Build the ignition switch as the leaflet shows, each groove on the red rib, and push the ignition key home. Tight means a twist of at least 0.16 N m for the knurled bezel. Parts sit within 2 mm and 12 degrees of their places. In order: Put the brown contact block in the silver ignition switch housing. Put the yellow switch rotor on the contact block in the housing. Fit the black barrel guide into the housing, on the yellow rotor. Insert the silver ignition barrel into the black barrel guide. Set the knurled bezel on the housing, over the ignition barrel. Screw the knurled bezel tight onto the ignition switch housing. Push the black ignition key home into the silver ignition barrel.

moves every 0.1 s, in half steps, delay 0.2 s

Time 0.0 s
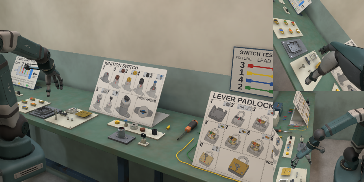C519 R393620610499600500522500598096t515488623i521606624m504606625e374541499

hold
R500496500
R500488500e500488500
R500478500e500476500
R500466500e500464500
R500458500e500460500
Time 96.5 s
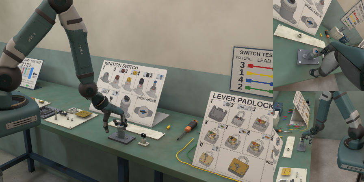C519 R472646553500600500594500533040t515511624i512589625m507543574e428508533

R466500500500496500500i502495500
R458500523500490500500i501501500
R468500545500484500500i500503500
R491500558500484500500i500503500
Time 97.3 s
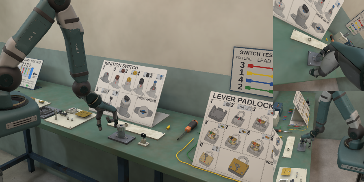C519 R466646562500600500590500543036t515511624i515582625m507543574e425507538

R531500488500506500500
R528500483500508500500
R526500476500508500500
R519500470500508500500
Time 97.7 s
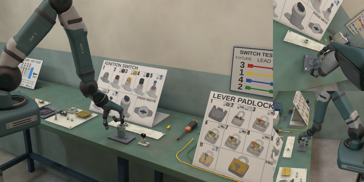C519 R472646563500600500591500541037t515511624i517583626m507543574e427508538

R508500467500508500500i497496500
R497500468500508500500i498494500
R489500467500508500500i498492500
R479502471i500491500
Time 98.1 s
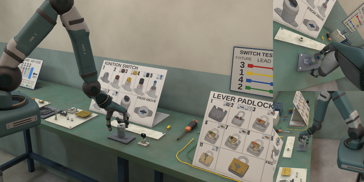C519 R476646558500600500593500536039t515511624i515588625m507543574e428509536

R473502477i501490500
R469500485i502489500
R471500485500502500500
R474500484500502500500i502495500
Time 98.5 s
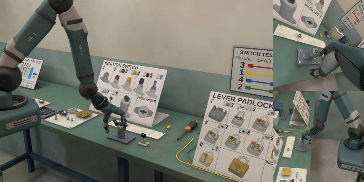C519 R472646552500600500594500533037t515511624i513582625m507543574e428508533

R467500498500498500500i501502500
R458500521500490500500i501505500
R468500545500484500500i500505500
R489500557499484502500
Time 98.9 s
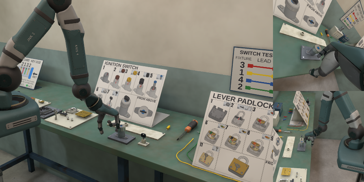C519 R465646553500600500594499535035t515511624i515579625m507543574e426507534

R517500553499488502500
R535500542
R540500520
R535500500500504500500
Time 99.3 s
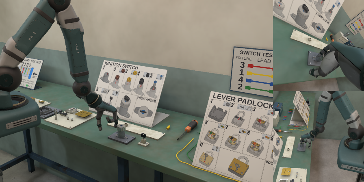C519 R466646562500600500590500543036t515511624i515582625m507543574e425507538

R531500488500506500500
R528500483501508498500
R524500476501508498500i498500500
R517500472500508500500
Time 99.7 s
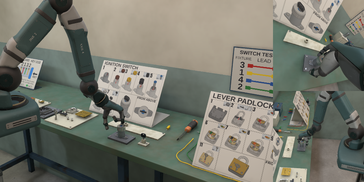C519 R473646562500600500591500540037t515511624i517584625m507543574e427509538

R508500467500508500500i498495500
R500500466500508500500i498493500
R489500467500508500500
R479500471i499490500
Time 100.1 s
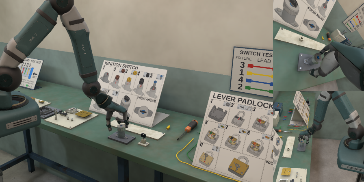C519 R476646557500600500593500536040t515511624i515588625m507543574e428509535

R471502477i500489500
R470502483499502502500i502488500
R482502484499504502500i503489500
R501500484500504500500
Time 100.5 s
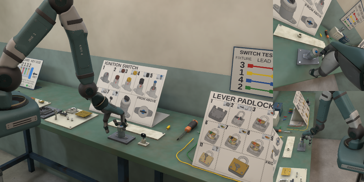C519 R473646553501600500594499533038t515511624i512586625m507543574e428508533

R528500496i501501500
R547500512i500505500
R545500532500496500500i500506500
R531500543500492500500
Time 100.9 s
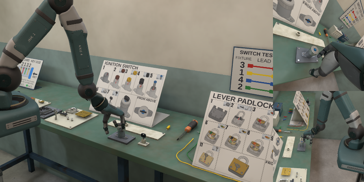C519 R476647552500600500595500531034t515511624i515578625m507543574e429509533

R513498541500490500500
R500498534500492500500
R496500520
hold
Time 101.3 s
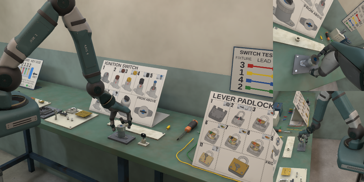C519 R480646559500600500593500536036t515511624i515582625m507543574e430510535

hold
hold
R497500503486476492500t500505500i500495500
R496500505471454485500i500496500
R494500505465442477500i500496500
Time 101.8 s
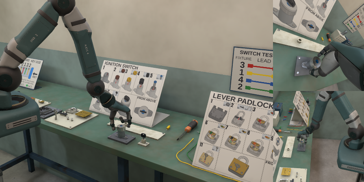C519 R480647561500600500593500537036t515511624i515582625m507543574e429510536

R494500505464442473500t500503500i500497500
R491502503464440466500t500499500i500500501
R491502503467446463500t500503500i500496500
R493502502480466475500t499500500i500501500
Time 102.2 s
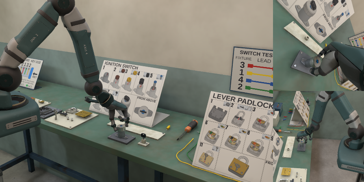C519 R479646561518597481573499568029t515516624i515577625m507543574e429510538

R498500501493486489500
Rt500499500i500502500
R500500500500500500500
Rt500505500i500495500
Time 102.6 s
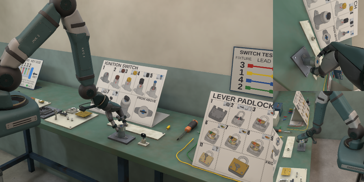C519 R479646561541588475553500585028t515517624i515577625m507543574e430512540

Rt500505500
Rt500505500i500495500
Rt500504500i500495500
Rt500504500i500501500
